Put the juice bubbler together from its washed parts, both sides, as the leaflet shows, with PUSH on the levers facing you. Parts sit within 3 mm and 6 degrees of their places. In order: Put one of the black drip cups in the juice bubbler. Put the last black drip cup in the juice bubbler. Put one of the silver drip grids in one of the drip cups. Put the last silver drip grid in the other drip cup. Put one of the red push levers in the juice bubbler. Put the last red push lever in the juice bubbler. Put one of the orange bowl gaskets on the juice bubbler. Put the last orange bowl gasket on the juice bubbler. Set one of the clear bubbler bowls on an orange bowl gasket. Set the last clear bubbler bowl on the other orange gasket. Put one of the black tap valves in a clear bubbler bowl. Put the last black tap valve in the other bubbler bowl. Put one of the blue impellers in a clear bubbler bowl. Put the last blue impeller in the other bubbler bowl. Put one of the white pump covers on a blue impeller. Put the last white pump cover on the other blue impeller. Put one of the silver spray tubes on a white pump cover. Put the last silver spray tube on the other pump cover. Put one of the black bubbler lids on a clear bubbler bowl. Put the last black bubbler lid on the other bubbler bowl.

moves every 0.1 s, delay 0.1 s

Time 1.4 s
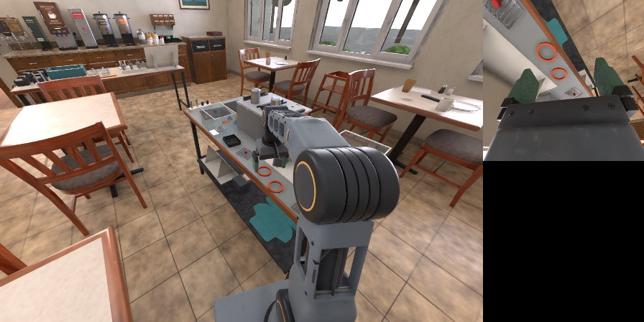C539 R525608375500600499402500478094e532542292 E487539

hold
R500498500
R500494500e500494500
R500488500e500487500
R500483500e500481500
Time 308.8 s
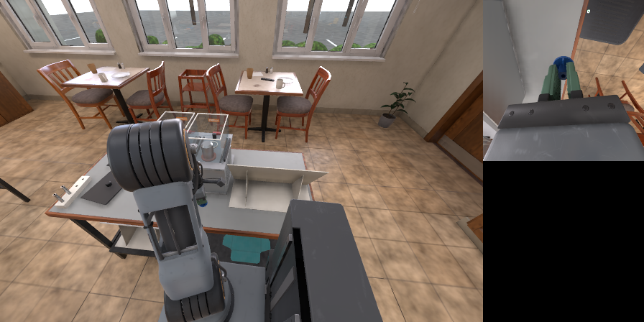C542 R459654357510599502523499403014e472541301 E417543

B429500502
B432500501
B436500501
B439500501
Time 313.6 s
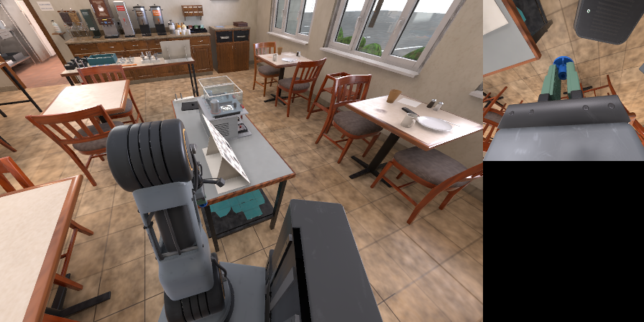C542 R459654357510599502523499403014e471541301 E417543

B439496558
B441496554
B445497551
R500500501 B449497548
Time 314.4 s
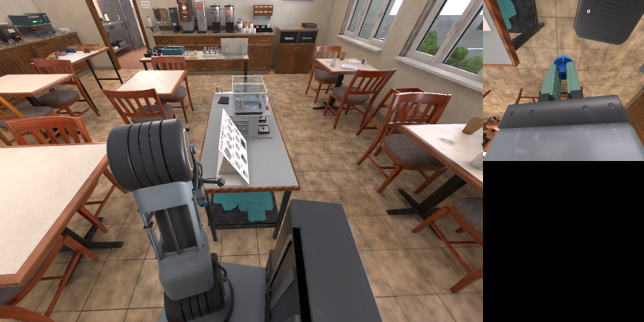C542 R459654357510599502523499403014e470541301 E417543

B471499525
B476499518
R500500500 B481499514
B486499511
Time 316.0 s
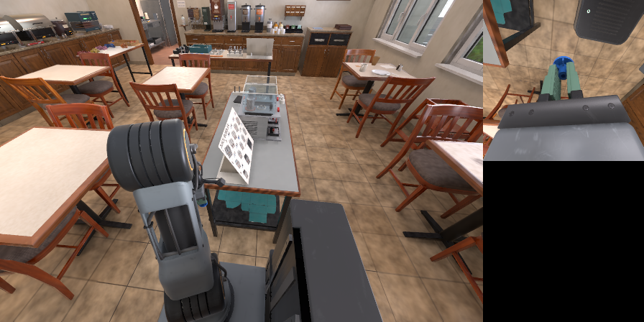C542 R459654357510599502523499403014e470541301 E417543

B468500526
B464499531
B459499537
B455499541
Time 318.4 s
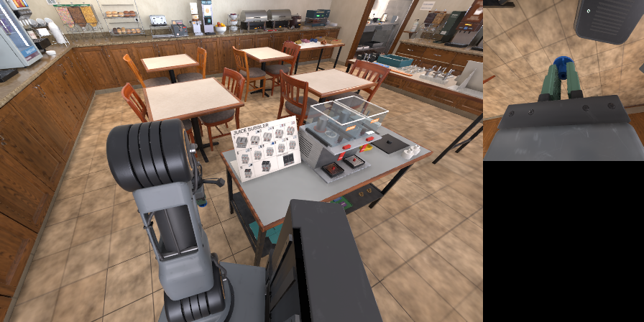C542 R459654357510599502523499403014e468541302 E417543

B435495560
B438496557
B441496553
B444497551
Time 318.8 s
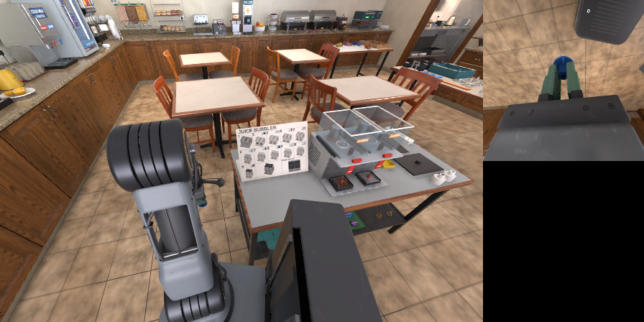C542 R459654357510599502523499403014e469541301 E417543

B448497548
B452497543
R500500500 B455498540
B459498534
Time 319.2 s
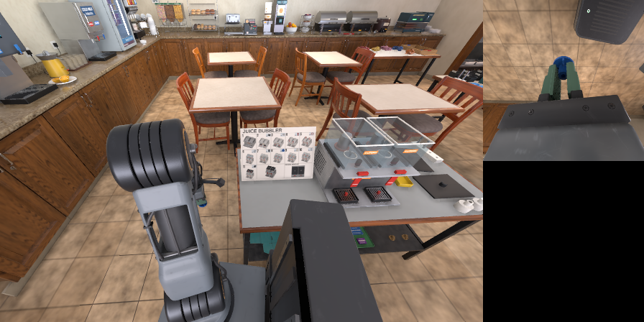C542 R459654357510599502523499403014e468541302 E417543

R500500501 B464499530
B469499526
B473499521
B478499518
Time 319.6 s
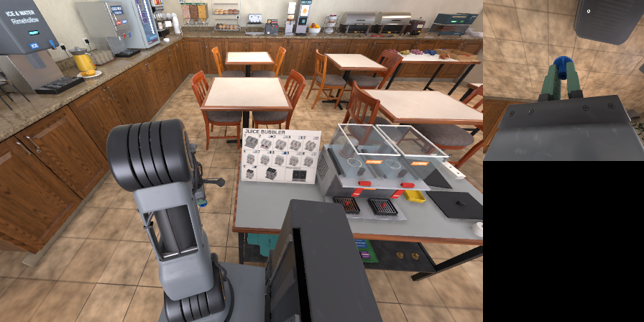C542 R459654357510599502523499403014e470541301 E417543

R500500500 B483500512
B488500508
B493500505
hold
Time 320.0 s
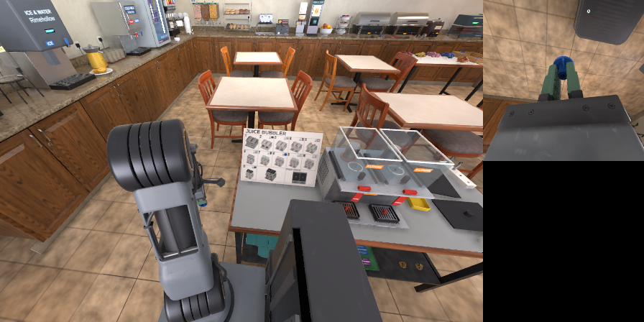C542 R459654357510599502523499403014e468541302 E417543

hold
hold
hold
B499500500
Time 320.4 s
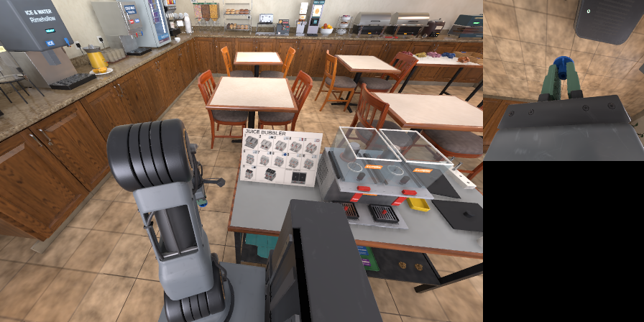C542 R459654357510599502523499403014e468541302 E417543

B497500500
B492500500
B486500500
B481500499
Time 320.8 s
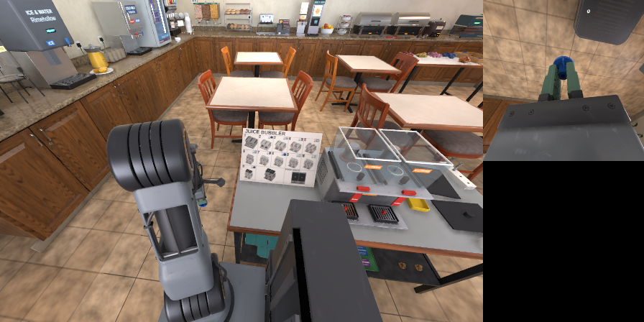C542 R459654357510599502523499403014e469541302 E417543

B476500498
B471500498
B466500498
B462500498
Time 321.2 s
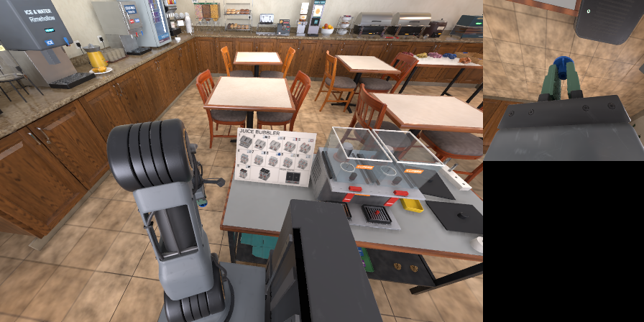C542 R459654357510599502523499403014e471541301 E417543

B457501499
B453501500
B449501502
B445500503
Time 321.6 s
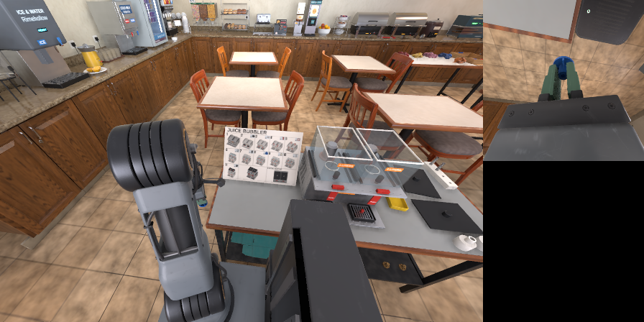C542 R459654357510599502523499403014e471541301 E417543

B441500503
B439500503
B436500503
B432500504
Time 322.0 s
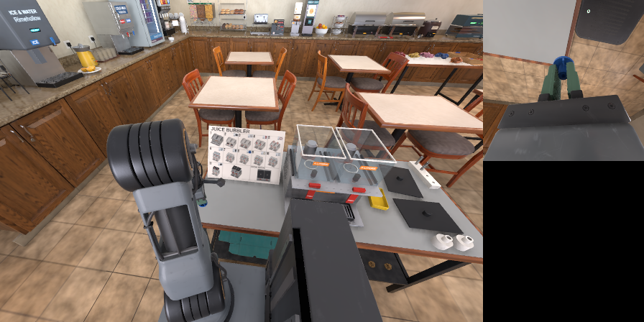C542 R459654357510599501523499403014e469541302 E417543

B430500504
B429500504
B428500504
B427500505
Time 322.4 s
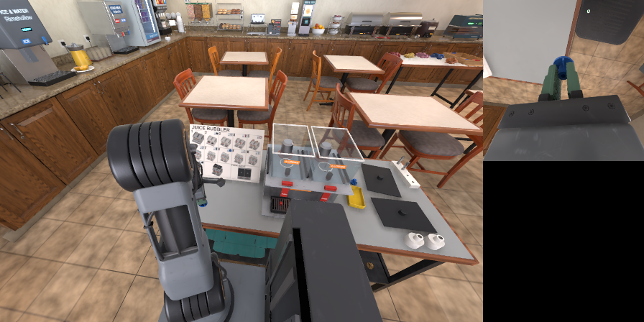C542 R459654357510599502523499403014e472541301 E417543

B425500505
B425500505
B425500504
B426500505
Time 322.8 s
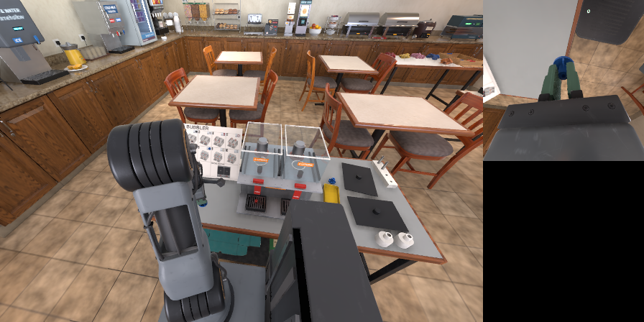C542 R459654357510599502523499403014e472541301 E417543

B426500505
B427500505
B429500504
B431500504
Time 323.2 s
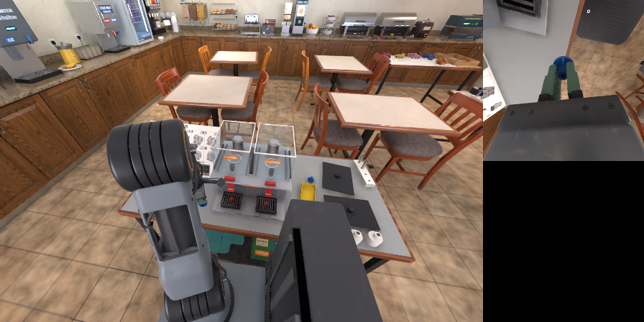C542 R459654357510599502523499403014e469541302 E417543

B434500504
B435500504
B438500504
B442500504
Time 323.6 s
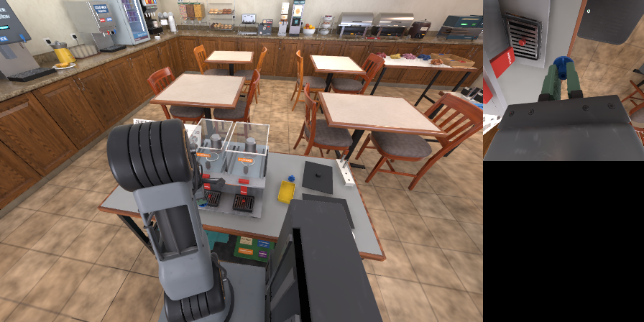C542 R459654357510599502523499403014e471541301 E417543

B445500503
B449500503
B453500503
B457500502
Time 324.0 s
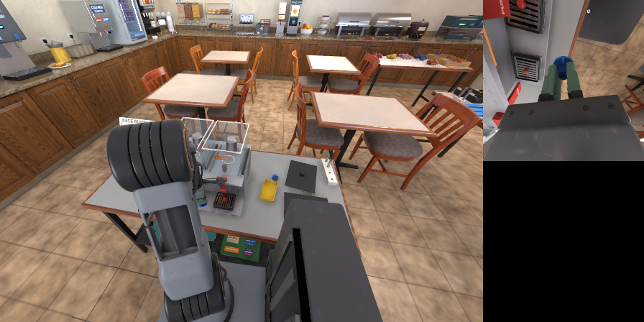C542 R459654357510599502523499403014e470541301 E417543

B461500502
B466500502
B471500502
B476500502
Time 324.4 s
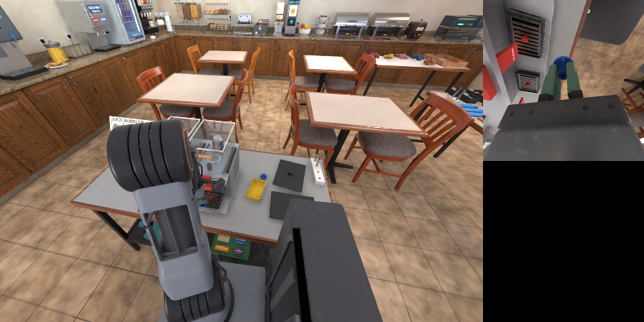C542 R459654357510599502523499403014e468541302 E417543

B481500501
B486500501
B491500500
hold
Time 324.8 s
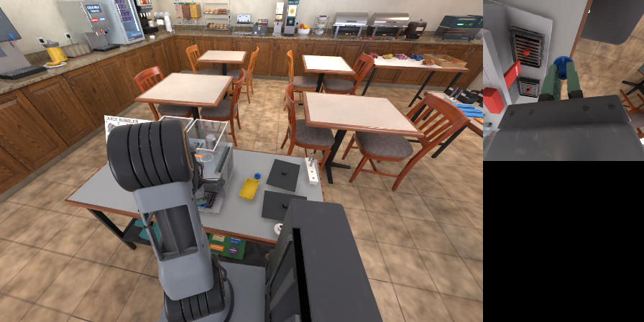C542 R459654357510599502523499403014e468541302 E417543

hold
hold
R500485501500499500500
R500469504500497500500
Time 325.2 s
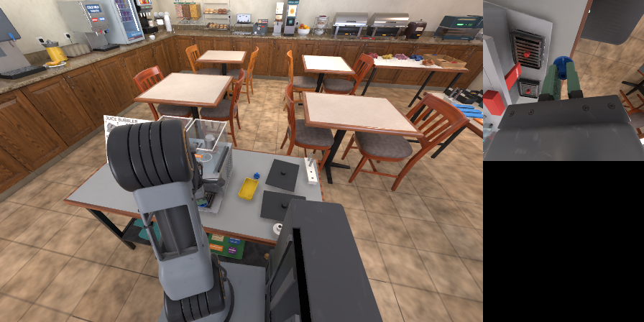C542 R459654357510599501524499403014e469541300 E417543

R499458508500495500500
R498455512499492500500
R497453515499490500500
R497452516500489501500
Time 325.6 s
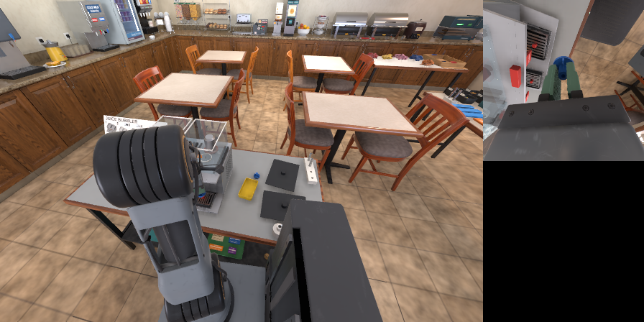C542 R458633362510599502535499406014e471538291 E417543

R498451517500489501500
R498452517500489500500
R498453519500487499500
R498455522500486499500
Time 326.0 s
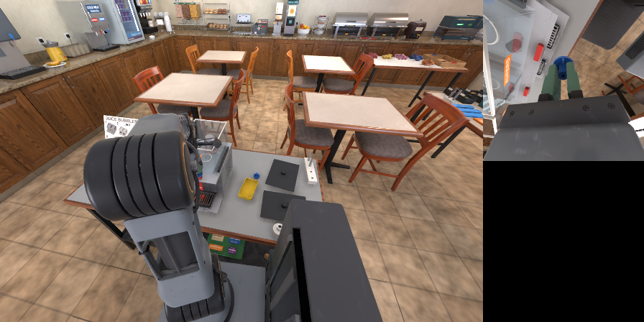C542 R457612370509600504551499414014e472538289 E417543

R499460530500485500500
R500467538500484500500
R502481546501483499500
R503497550501483499500
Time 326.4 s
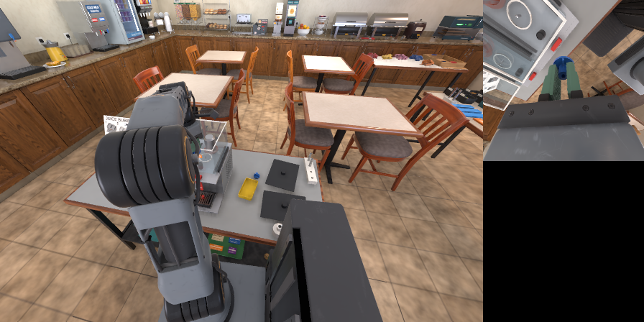C542 R457597385508600506570499429014e470541299 E417543

R502516547501483499500
R500531541501483500500
R498541532501484500500
R497546526500485500500
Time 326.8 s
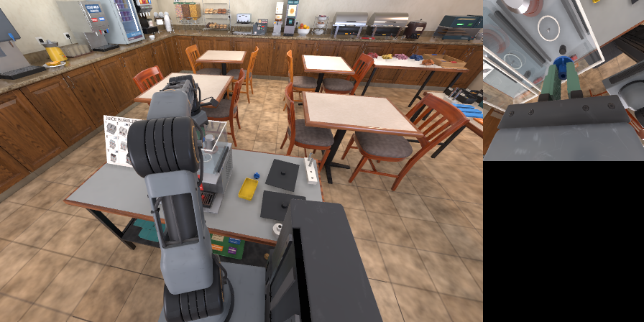C542 R457605401506599508584499446014e469548315 E417543

R497548522500487500500
R498546518500489501500
R499538511500493501500
R499528505500497500500
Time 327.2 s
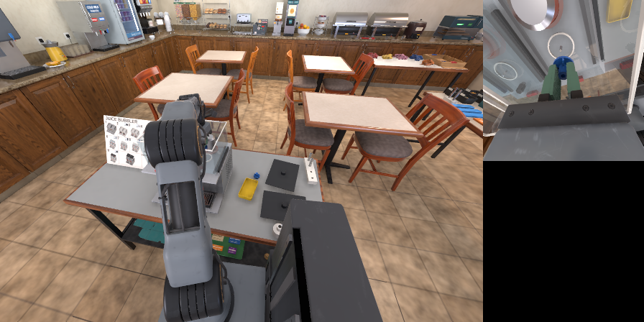C542 R456625410504600508592499462014e468554325 E417543

R500516502
hold
hold
hold
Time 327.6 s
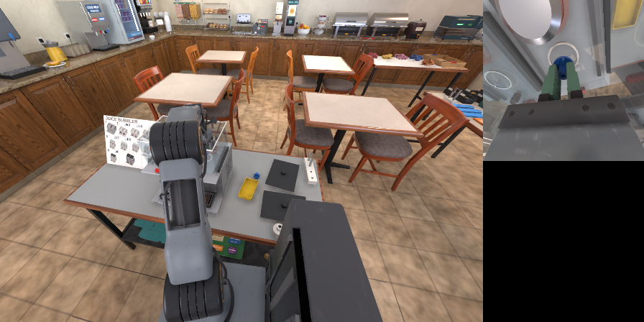C542 R456630411504600509593499463014e467556326 E417543

R499502500500499500500
R499504501501499501500
R499510501
R500515500500500500500
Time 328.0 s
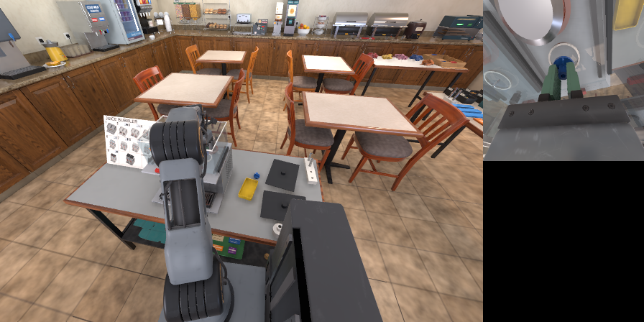C542 R456633411503600509593500464014e467556327 E417543

R500517499
R500515500
R500509500
R500503500
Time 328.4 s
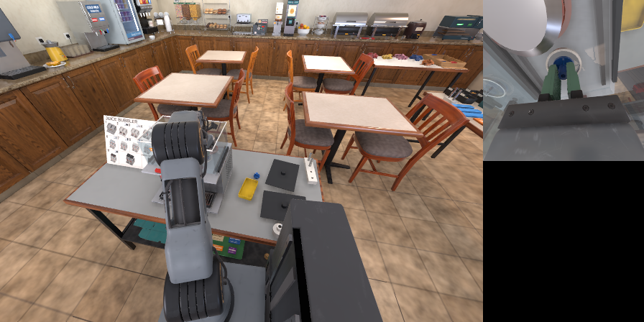C542 R456638411504600509593500464014e467558328 E417543

hold
hold
R500500500500500500511
hold
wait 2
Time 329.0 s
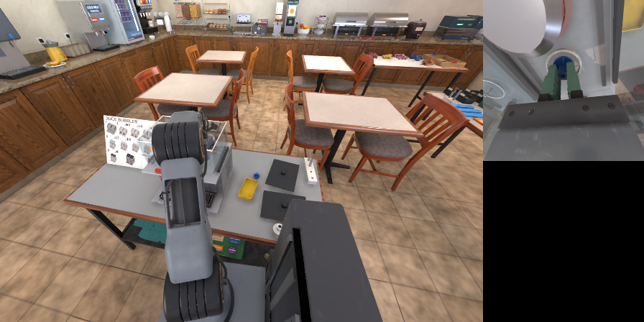C542 R456638411504600509593500464023e467558328 E417543

hold
hold
R500492500
R500476500
R501459502501501500509
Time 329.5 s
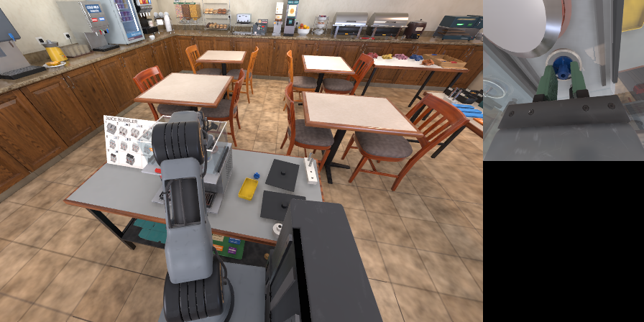C542 R456636411504600509593500464025e467556327 E417543

R503445505502502499500
R512439508503503499500
R525442509503503499500
R540453509502504499500
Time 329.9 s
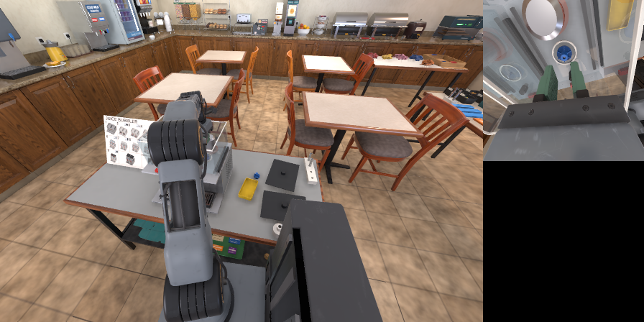C542 R460612414505599513592501461033e470553324 E417543

R553468507502505499500
R561488507501506499500
R563509508501507499500
R557529510500506499500
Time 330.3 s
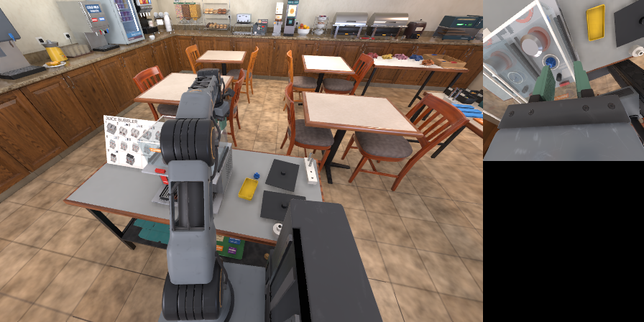C542 R483601417507599514589501454034e478554326 E417543

R548542511500506499500
R538551511500506499500
R529557512500505500500
R524561512500505500500
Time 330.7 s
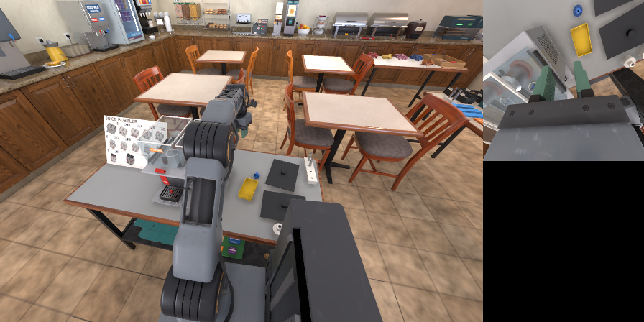C542 R504624422509599513584500445034e485562333 E417543

R521562512501505499500
R521562511501505499500
R522561510501504499500
R523561509501504499500
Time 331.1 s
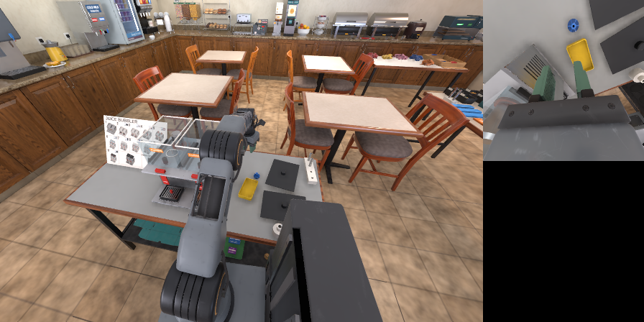C542 R512647426510599513580500440034e490575341 E417543

R522561508502505499500
R520560507502505499500
R516557506502503499500
R510547504501502499500
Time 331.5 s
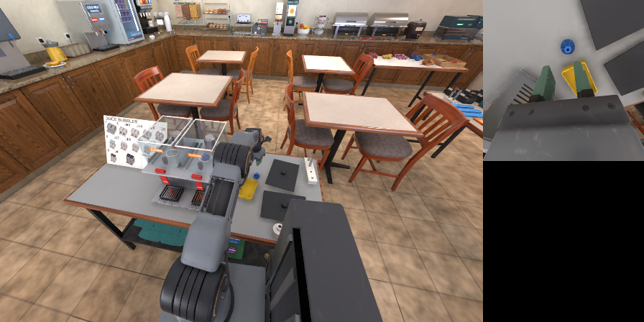C542 R521672429512598514576500435034e495591348 E417543

R505534502501501499500
R501521501
hold
hold
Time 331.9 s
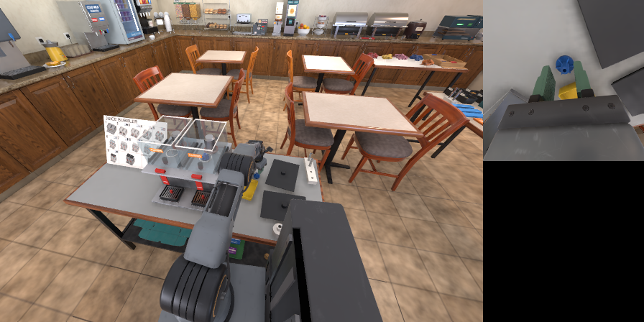C542 R523685430513598515575500434034e496598350 E417543

R499500500
hold
hold
R500507500
R500513499
